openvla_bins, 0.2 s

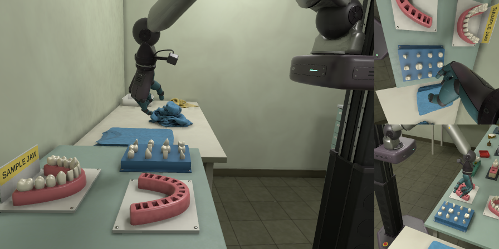R -104 -66 858, 29 45 85, -55 80 -24, 30, tips 15 15 124, 15 78 125, 6 43 74, -10 40 66, -22 39 60. Base. Camera 352, 4 -97 -24

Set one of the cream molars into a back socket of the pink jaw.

120 145 132 123 136 156 79 128 128 128 128 128 128 128 128 128 128 128 128 128 128 128 128 128 128
